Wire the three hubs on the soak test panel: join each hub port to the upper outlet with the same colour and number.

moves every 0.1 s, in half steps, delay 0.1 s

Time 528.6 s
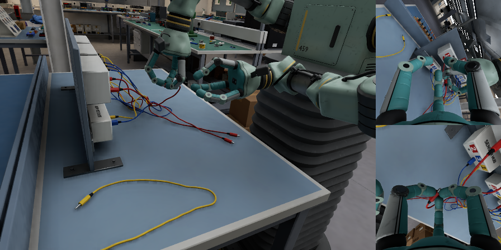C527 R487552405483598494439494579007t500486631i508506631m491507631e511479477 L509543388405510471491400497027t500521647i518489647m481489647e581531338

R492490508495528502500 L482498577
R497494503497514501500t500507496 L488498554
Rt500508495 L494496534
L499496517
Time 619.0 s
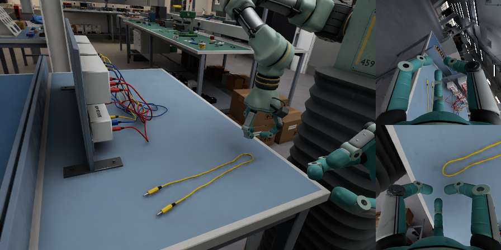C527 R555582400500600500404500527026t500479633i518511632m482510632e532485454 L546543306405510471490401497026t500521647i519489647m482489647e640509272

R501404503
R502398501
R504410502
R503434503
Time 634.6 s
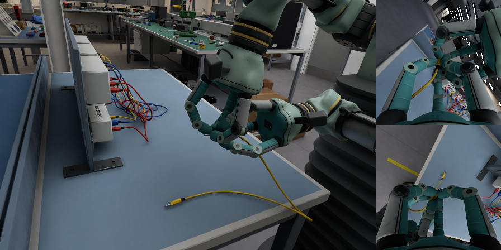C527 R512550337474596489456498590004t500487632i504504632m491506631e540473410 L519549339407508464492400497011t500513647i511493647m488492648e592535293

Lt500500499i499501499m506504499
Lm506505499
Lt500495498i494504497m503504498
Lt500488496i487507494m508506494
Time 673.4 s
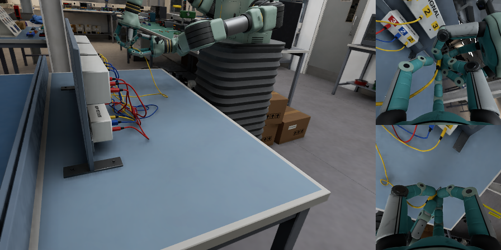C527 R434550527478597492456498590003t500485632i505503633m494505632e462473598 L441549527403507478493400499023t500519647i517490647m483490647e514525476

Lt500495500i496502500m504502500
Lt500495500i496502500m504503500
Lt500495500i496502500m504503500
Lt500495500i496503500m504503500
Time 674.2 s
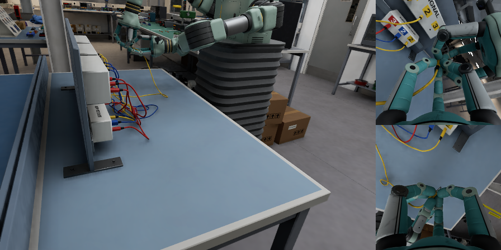C527 R434550527478597492456498590003t500485632i505503633m494505632e461473598 L441549527403507478493400499007t500512647i511494647m491495648e514525476

Lt500487494i486508492m512507492
Li487508492
Lm512508492
Lt500490495
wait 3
Rt500504498i494497496m505496496
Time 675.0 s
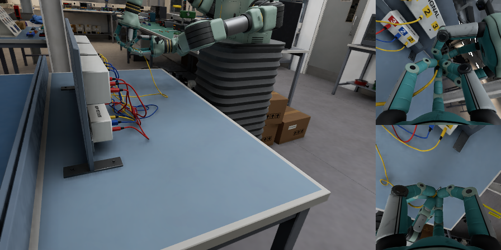C527 R434550527478597492456498590003t500485632i505503633m494505632e462473598 L441549527403507478494400499004t500509647i510495647m491494647e514525476

Rt500500499i499500500m501500500
Rt500498500i501501500m499501500
Rt500497500i502501500m498501500
Rt500496500i504502499m496502499
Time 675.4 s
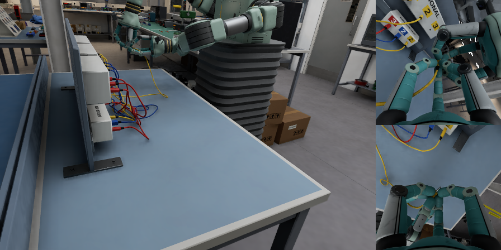C527 R434550527478597492456498590006t500484632i506504633m493505633e462473598 L441549527403507478493400499004t500509647i510495647m492495646e514525476

Rt500493500i511506499m490505499
Rt500496500i512507499m490505500
Rt500499500i509505500
Ri504502500m495502501
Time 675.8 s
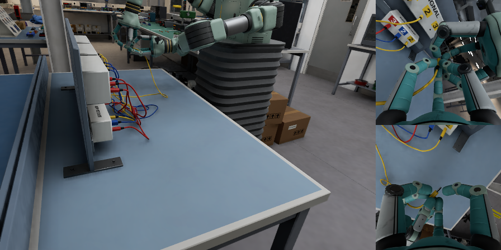C527 R434550527478597492456498590024t500478632i516510632m485510632e462473598 L441549527403507478493400499004t500509647i510495647m492495646e514525476

Rm496501501
Li487507492m511509493
hold
R502496501m498499501
R497492501
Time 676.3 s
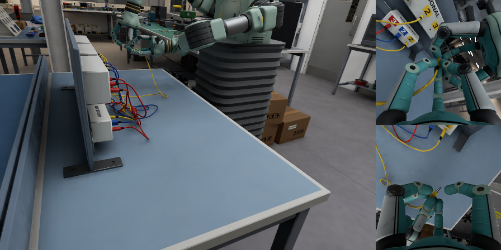C527 R434550527478597492456498590027t500479632i518511632m482512632e462473598 L441549527403507478493400499004t500509647i510494647m492495646e514525476

R493484501m498498501
R488474503
R486460518m501499500
R487446540m502500500
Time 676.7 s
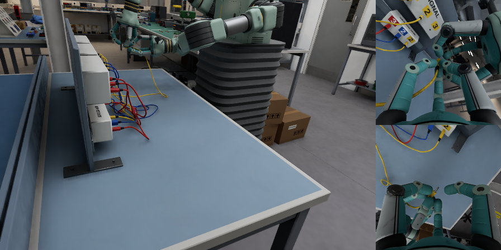C527 R433548527478597492456498590027t500479632i518511632m480510633e462473599 L441549527403507478493400499004t500509647i509494646m491496646e514525476

R489440565 Li489509493m512506493
R493446582
R496460579
R498474560
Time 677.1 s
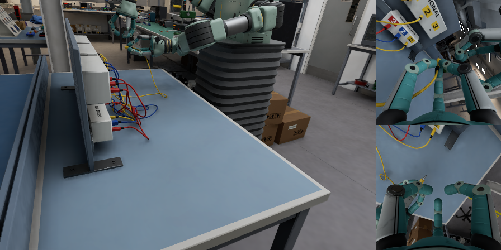C527 R430539536478597491456498590026t500479632i518511632m481510633e462467608 L441549527403507478494400499004t500509647i509494646m491496646e514525476

R500484535
R500490515
hold
hold
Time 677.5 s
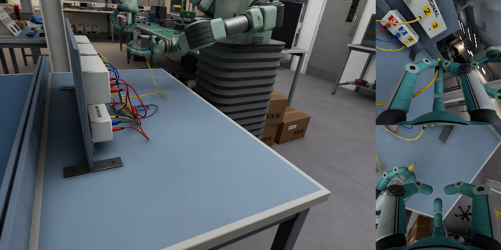C527 R430535544478597491456498590026t500479632i518511632m482510633e462465616 L441549528403507478493400499004t500509647i509494646m491496646e514525476

R504498500 Li490510493m513505493
hold
hold
R504498515499506497500
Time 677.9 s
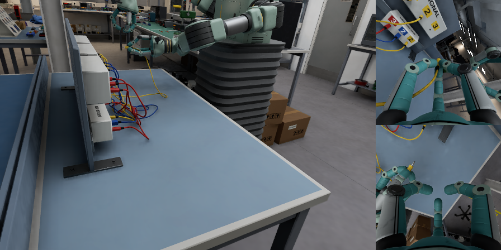C527 R430535544478597492456498590026t500479632i518511632m482510633e462465616 L441549527403507478493400499004t500509647i509494646m491495646e514525476

R505500535498512495500
R506504572498524488500 L496494489501494498500
R507506601500532485500 L487490479501484498500
R509508626500540480500 L468486462502472494500
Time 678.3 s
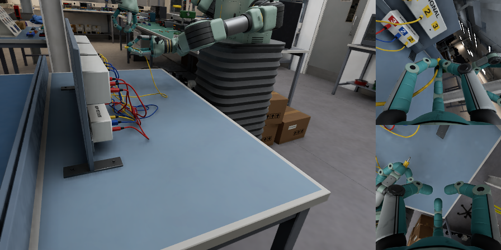C527 R430536549480598492462500593026t500479632i518511632m482510633e462465621 L441549527403507477493400499004t500509647i510495646m491495646e514525476

R510506633501544478500 L453486452502464494500
R509508630502544479500 L440492446502472494500e485484520
R509508621504542480500 L436504451e486470512
R509506602504534485500 L434510456i488508493m512507493e485460509
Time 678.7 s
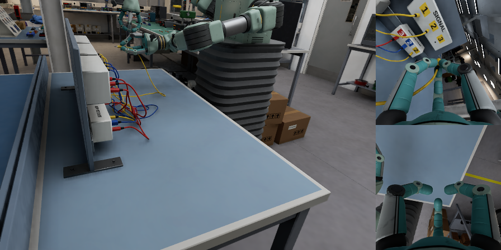C527 R431538572491599496487503599026t500479632i518511632m482510633e463466639 L433548519409510460490401496004t500509647i510495646m492495646e513526479

R509504580505528489500 L436516462t500488494i486509491m513508491
R507502555503520493500 L444516469t500487493i484510490m515509490
R505498535502514494500 L454512476t500486492i483511488m517510489
R504498517502506496500 L470508485500500500500m516510489
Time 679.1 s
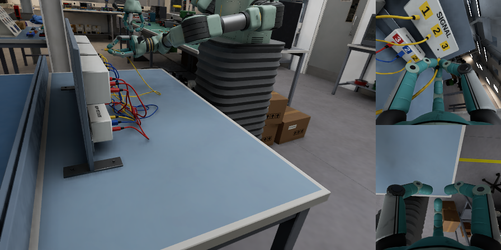C527 R432539588498600499506501600026t500479632i518511632m482510633e466468650 L421551512410511459490401496004t500509647i510495646m492495646e511521480

L482504490t500490495i488508493m511507493
L494500493
hold
Li488508492
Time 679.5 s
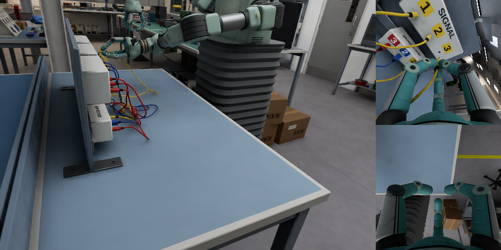C527 R432539590500600499508501600026t500479632i518511632m482510633e466469652 L417552510410511459490401496004t500509647i510495647m491495646e510520482

hold
hold
hold
hold
L503498497
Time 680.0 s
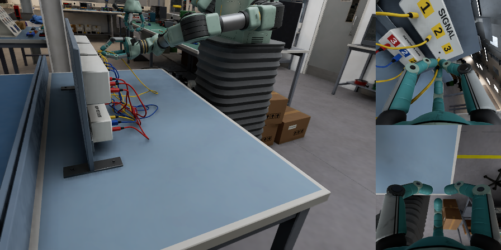C527 R432539590500600500508500600026t500479632i518511632m482510633e466469652 L417552510410511459490401496004t500509647i510495646m491495646e510520482

hold
hold
L496496494
L488496488
L480496485
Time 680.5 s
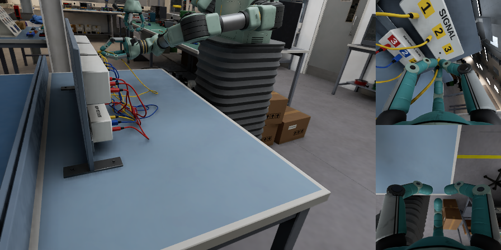C527 R432539590500600500508500600026t500479632i518511632m482510633e466469652 L416552509410511459490401496004t500509647i510495646m491495646e510520482

L480496487
L482496490
L486496492
L490498493499500502500
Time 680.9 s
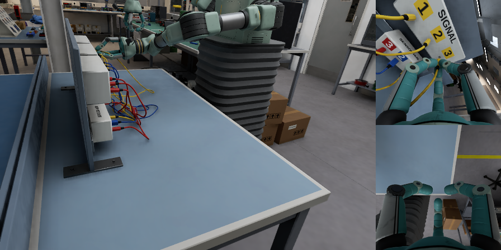C527 R432539590500600500508500600026t500479632i518511632m482510633e466469652 L412552507410511459490401496004t500509647i510495646m491495646e509519482

L492498494499498502500
R503496497 L493498495499496502500t501489494i487507492m512508492
L493498495499496502500t501487493i485508491m514509491
L494498493t501486493i484509490m515510490
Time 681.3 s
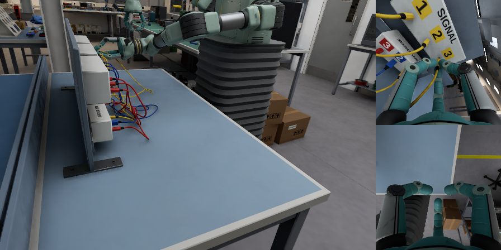C527 R433539590500600499508501600026t500479632i518511632m482510633e466469652 L411552507410510458491400496004t500509647i509495646m491495646e509519484

L495498491499498502500t501486492i483510489m516510489
Lt501486492i483511489
Lt501486492
hold
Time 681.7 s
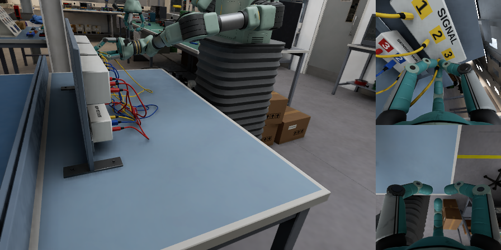C527 R432539590500600500508500600026t500479632i518511632m482510633e466469651 L410552506410509457492400496003t500509646i509495646m491495646e508520485

hold
L496496494
R503498499 L491496490
L486496487
L481494483e493488512
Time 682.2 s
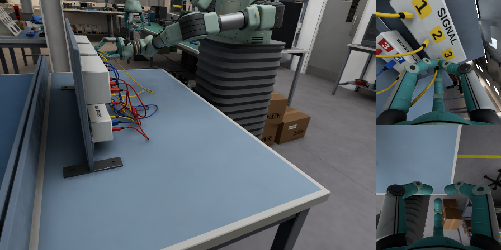C527 R433539590500600500508500600026t500479632i518511632m482510633e466469651 L410552506410509457492400496003t500508646i509495646m491495646e508520485

L479494482
L480494481
hold
hold
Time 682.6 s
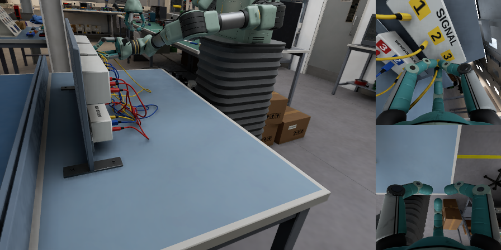C527 R433539590500600499508501600026t500479632i518511632m482510633e466469651 L408552505410509457492400496003t500508646i509494646m491495645e507519486

hold
L493498491
L500500496
L505500498
L506500501
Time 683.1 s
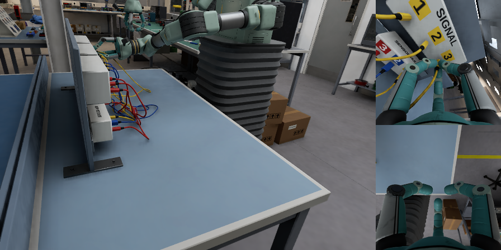C527 R433539590500600500508500600026t500479632i518511632m482510633e466469651 L408552505410509457492400497003t500508646i509495646m491495645e507519486

L506500501
hold
hold
hold
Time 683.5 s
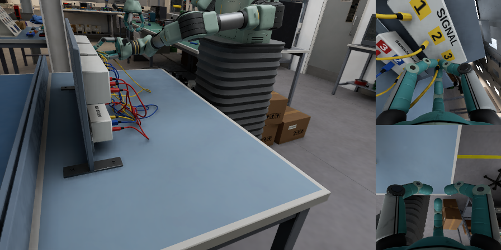C527 R432539590500600500508500600026t500479632i518511632m482510633e466469651 L409552506410509456492400497003t500509646i509495646m491495645e508519485

hold
Lt500489494i487507492m513507492
Lt500496498i495502498m505502498
Lt500501500i501500500m499500500
L504498500t500502500i502499500m498499500
Lt500503500i503498500m497498500
Lt500503500i503498500m497498500
Lt500509499i506496500m493496500
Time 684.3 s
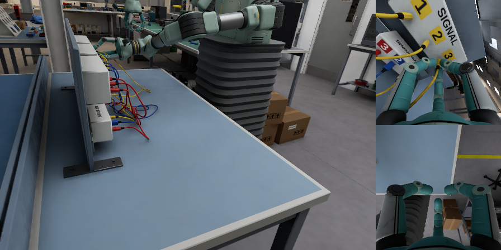C527 R432539590500600500508500600026t500479632i518511632m482510633e466469652 L409552506410509457492400496009t500513647i511494646m489494646e508519486

hold
Lt500505500i504497500m496497501
Lm498498501
hold
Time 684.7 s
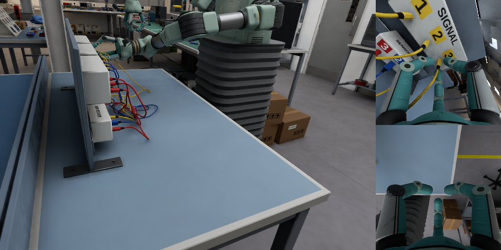C527 R432539590500600500508500600026t500479632i518511632m482510633e466469652 L409552506410509457492400496024t500521646i517490646m483490646e508519485

L506496501
L510496502
L515496504
L523496508
L541492516
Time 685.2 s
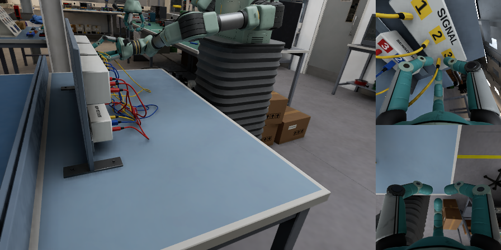C527 R432539590500600500508500600026t500479632i518511632m482510633e466469652 L410552506410509457492400497025t500521647i518490647m482490647e508519485

L560480523
L576452531500504500500e513488471
L587426531500506500500
L601422513500510500500
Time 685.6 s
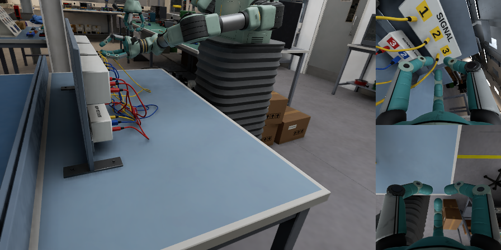C527 R432539590500600500508500600026t500479632i518511632m482510633e466469652 L418550510410509457492400496025t500521647i518490647m482490647e510520481

L617442492500510500500
L626472465500510500500
L629496449500510500500e571508411
L628510440500510500500
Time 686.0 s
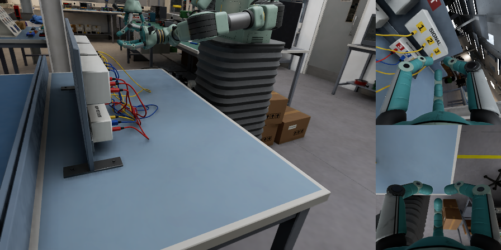C527 R432539590500600499508501600026t500479632i518511632m482510633e466468652 L437539511408510463491400497025t500521647i518490647m482490647e517518469

L624514440500508500500
L614514447500508500500
L598510455500506500500
L571508467
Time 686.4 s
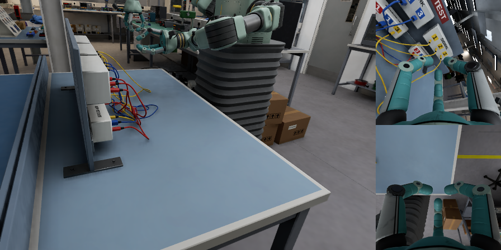C527 R432539590500600500508500600026t500479632i518511632m482510633e466469652 L458541501406510468490400497025t500521647i518490647m482490647e532520454

L546504479500502500500
L524500491
R502498501
hold
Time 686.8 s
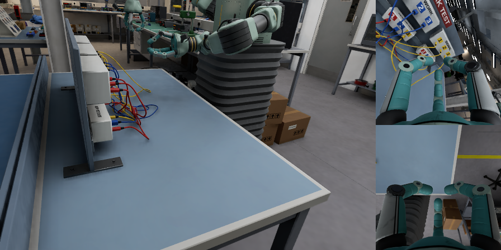C527 R433539590500600500508500600026t500479632i518511632m482510633e466469652 L468543496405510470490400497025t500521647i518490647m482490647e541521448

L502498501
hold
hold
hold
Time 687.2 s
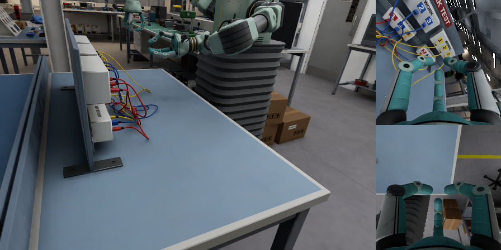C527 R432539590500600500508500600026t500479632i518511632m482510633e466469652 L468543496405510470490400497025t500521647i518490647m482490647e541521448

hold
L502498501
hold
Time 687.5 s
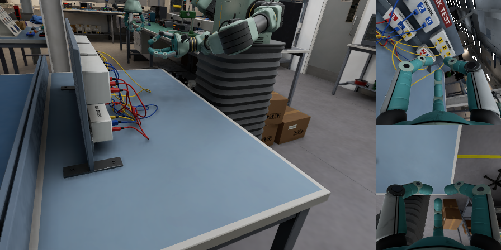C527 R433539590500600500508500600026t500479632i518511632m482510633e466469652 L468543496405510470490400497025t500521647i518490647m482490647e541521448

L502498501
hold
hold
hold
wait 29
done
